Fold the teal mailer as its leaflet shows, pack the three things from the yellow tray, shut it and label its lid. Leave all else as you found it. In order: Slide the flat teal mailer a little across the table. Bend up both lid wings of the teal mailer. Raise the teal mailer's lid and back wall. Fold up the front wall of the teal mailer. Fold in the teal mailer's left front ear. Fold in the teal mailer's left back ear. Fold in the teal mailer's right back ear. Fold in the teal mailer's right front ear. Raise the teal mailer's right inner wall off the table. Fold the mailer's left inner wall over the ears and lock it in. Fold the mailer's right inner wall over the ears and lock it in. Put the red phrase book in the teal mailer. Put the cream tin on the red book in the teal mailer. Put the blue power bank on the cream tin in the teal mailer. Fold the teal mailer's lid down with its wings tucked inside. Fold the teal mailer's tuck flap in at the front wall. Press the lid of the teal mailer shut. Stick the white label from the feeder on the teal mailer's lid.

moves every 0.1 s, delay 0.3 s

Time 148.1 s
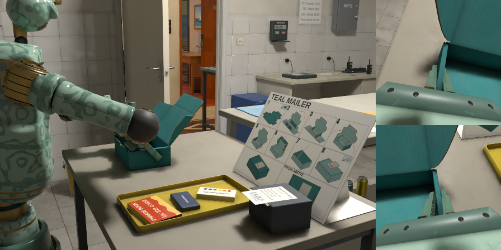C514 R474609573566574513538482409017e469561501 L453611625559577524538500407009e370584662

R500514499497501500507
hold
hold
hold
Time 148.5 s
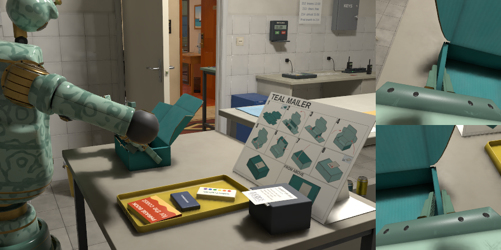C514 R474611573565575513538482409018e469561501 L453611625559577524538500407009e370584662

hold
R501510500498501499509
hold
R501509500
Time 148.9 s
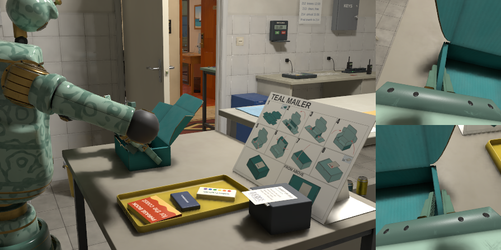C514 R474612572565575512538482410018e469561501 L453611625559577524538500407009e370584662

hold
R501510500
hold
R501509500498501498510
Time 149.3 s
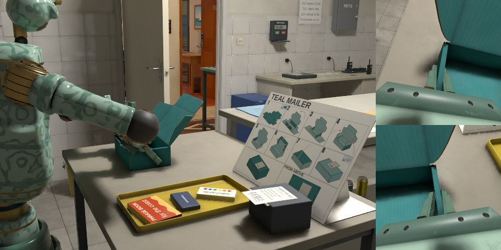C514 R474612572564576512539481410019e469561501 L453611625559577524538500407009e370584662

R501509500498501498504
hold
hold
R501508501500501497496
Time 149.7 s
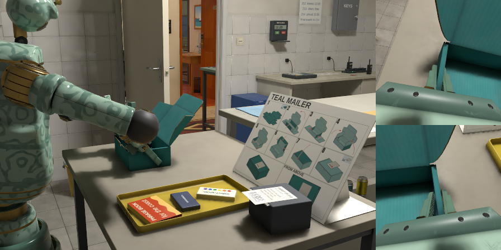C514 R474613572563577511539480410023e469561501 L453611625559577524538500408009e370584662

R501507501
R502507500500501497496
hold
hold
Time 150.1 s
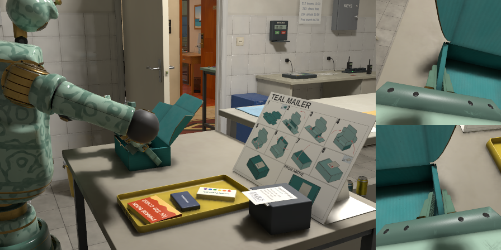C514 R474613572563577511539481410019e469561502 L453611625559577524538500408009e370584662

hold
R502508500
hold
hold
hold
R502508500499501496515
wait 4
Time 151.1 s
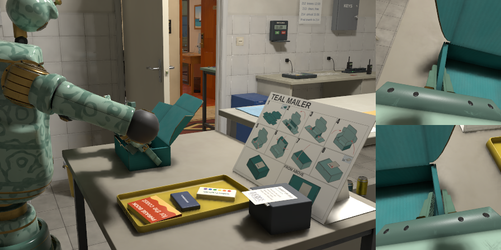C514 R474613572563577510538480410034e469561502 L453611625559577524538500408009e370584662

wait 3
R501494500503501501500 L499489501499499503525e508495502
R500480499505502506500 L498474502497499507500e516488503
R499463498507502512500 L496460502495500512500e523479504
R497454492506501518500 L490454505493501518500e526465510
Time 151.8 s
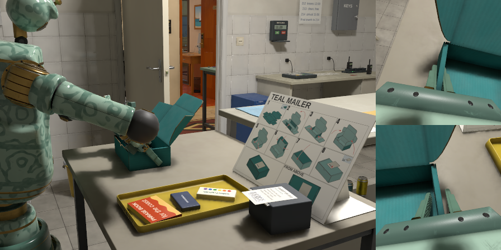C514 R474613572563577510538480410034e469561501 L453611625559577524538500408010e371584662

R502457477499495522500 L480456519491501523500
R508465461492487523540 L470463532490500526512
R510474449489480521540 L459469535490501524500
R509483444488476517540 L451475530492503521500
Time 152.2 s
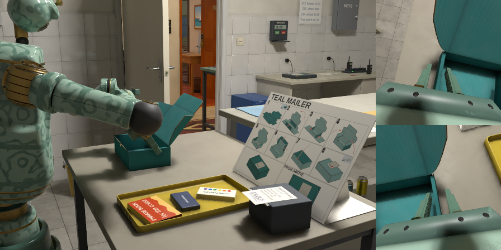C514 R473597569545588515540495408034e472549490 L450595628542589517538500407034e379570668

R506492443490471511527 L444481523494504516500e464469526
R502500444492468507500 L442485517496505512500e458479521
R500505446494467504500 L449489512497505509500e461481516
R499507449496466502500 L460492509498504507500e467480512
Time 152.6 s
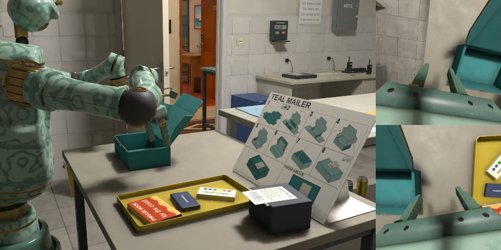C514 R478588548516598509567496426097e467542468 L432583641511599504535500406046e368552681

R499509450497466501500 L477496505e480487507
R499508451497466501500 L492498501499501502500
R499508451496466501500
R499508452496467502500
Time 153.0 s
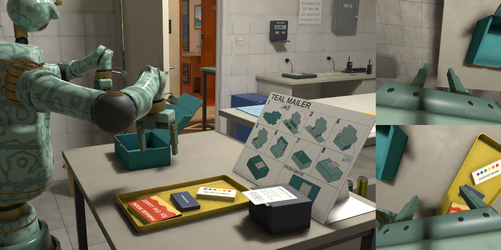C514 R478590525507600507594496467100e454541450 L413579646501600501529500404046e355545686

R499508451497466502500 L499500500
R499508451497467501500
R499508454497470501500
R499506461497475501500
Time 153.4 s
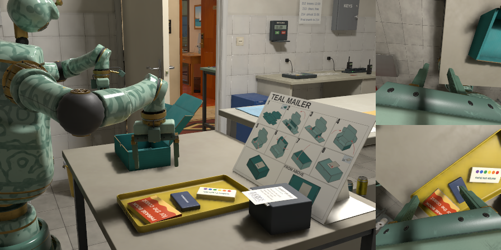C514 R478594504502600504599497517100e440536437 L412579646500600500528500404046e355544686

R500503477498485500500
hold
hold
R499500500500500500500
